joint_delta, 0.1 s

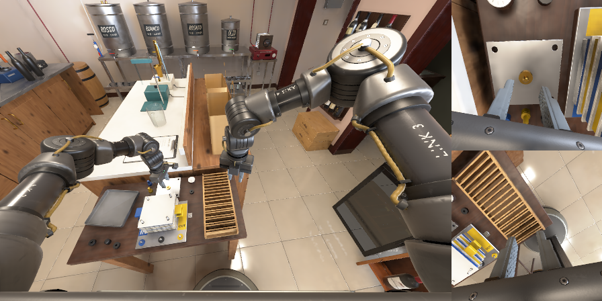R joints 110 2 -119 105 -58 12 26, 465 -37 1121, 0 0 -100, -26 -97 0, 30. L joints 76 30 -112 64 -59 1 30, 578 330 905, -1 0 -100, -99 12 1, 39. Torso joints 919. Base. Head 0 46. Camera 132 0 1616, 70 0 -72, 0 -100 0

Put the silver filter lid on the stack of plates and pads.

L489495499486511498494500 B500500500 E500500
